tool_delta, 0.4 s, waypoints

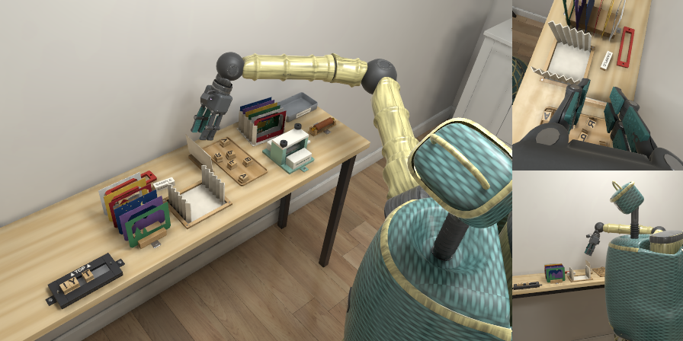R -114 996 1258, -35 90 -27, -62 -1 78, 37. Base. Camera 1179, 4 68 73, 100 -6 0

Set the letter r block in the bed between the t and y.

R421525512490499520500
